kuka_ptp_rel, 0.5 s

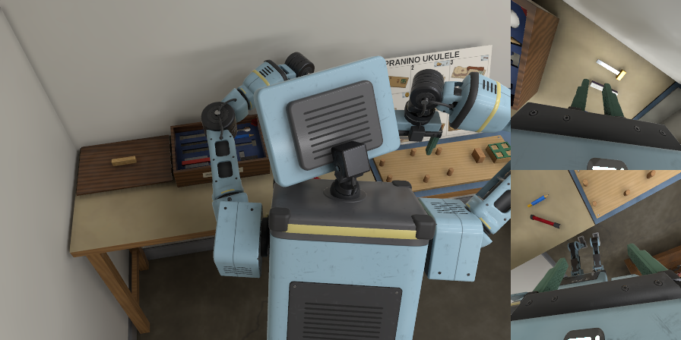R joints -3 136 82 119 -41 98 -104, 322 -174 272, 0 0 -100, 0 -100 0, 110. L joints 133 20 -91 71 -81 97 -97, 605 115 98, 0 0 -100, 52 -86 0, 26. Torso joints 333. Base. Camera -486 137 1183, 62 7 -79, 8 -100 -3

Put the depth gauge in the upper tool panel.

R: PTP_REL {A1 0.01, A2 0.05, A3 0.01, A4 -0.01, A5 0.02, A6 -0.01, A7 0.03}
L: PTP_REL {A1 -4.38, A2 -12.32, A3 -1.05, A4 -17.52, A5 -3.23, A6 -2.88, A7 -21.25}
